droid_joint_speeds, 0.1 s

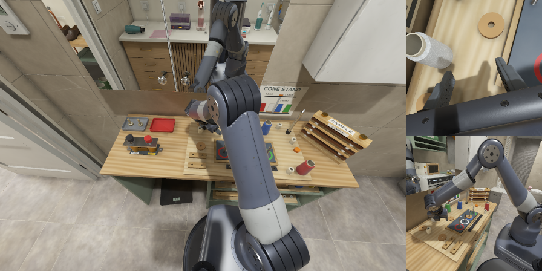R joints -37 53 75 -40 58 -69, 548 222 75, 34 -42 -84, -77 -64 1, 66. Torso joints 481. Base. Camera 13 172 718, 58 14 -80, 23 -97 0

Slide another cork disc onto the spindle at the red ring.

[-0.12, 0.36, -0.57, -0.03, -0.13, -0.59, 0.40, 0.000, 0.000, 0.000, 0.00]
